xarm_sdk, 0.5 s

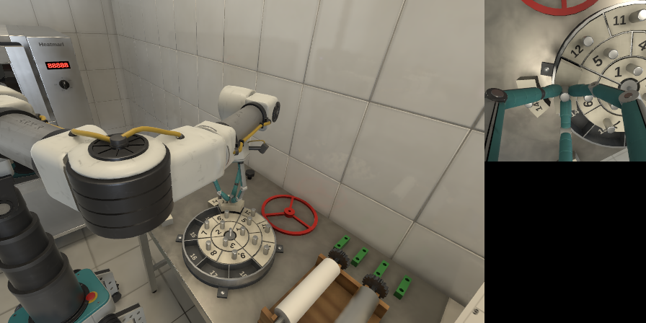R 444 -478 84, 0 0 -100, -97 -24 0, 9, tips 0 -11 199, 9 6 199, -9 6 199. Base. Camera 6 -819 543, 70 50 -51, 61 -79 7
arm.set_servo_cartesian([443.7, -478.4, 83.8, 179.9, -0.1, -76.1])
arm.set_gripper_position(43)
arm.move_thumb(0.0, -11.3, 198.9)
arm.move_index(8.7, 6.0, 198.7)
arm.move_middle(-8.9, 6.0, 199.3)
base.move(0.0, 0.0, 0.0)

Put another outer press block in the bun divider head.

arm.set_servo_cartesian([444.6, -478.8, 73.6, 180.3, 0.4, -75.3])
arm.set_gripper_position(0)
arm.move_thumb(0.0, -1.5, 195.9)
arm.move_index(-3.6, -1.2, 193.7)
arm.move_middle(5.1, -1.0, 194.3)
